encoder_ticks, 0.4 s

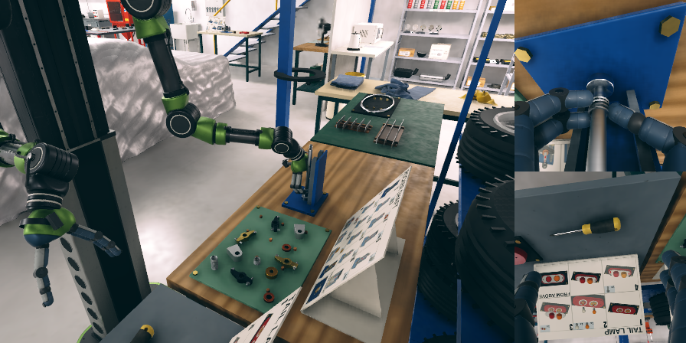R joints 0 -41 137 -44 -68 -70, 335 -289 1079, 57 0 -82, 0 100 0, 126, tips 0 -75 146, 12 74 147, -12 74 147. L joints 28 5 81 -23 -46 -115, 533 457 924, 33 -9 -94, 27 96 0, 13, tips 0 16 129, 12 -15 131, -12 -14 130. Torso joints 829. Base. Camera 875 -510 1581, -44 75 -49, 86 51 1
2045,1579,3609,1552,1271,1248,126,0,-75,146,12,74,147,-12,74,147,2363,2100,2964,1781,1524,736,13,0,16,129,12,-15,131,-12,-14,130,829,0,0,2048

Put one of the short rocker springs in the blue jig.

2046,1579,3609,1552,1271,1248,126,0,-75,146,12,74,147,-12,74,147,2363,2106,2930,1768,1550,754,18,0,19,130,12,-18,131,-12,-17,130,829,0,0,2048
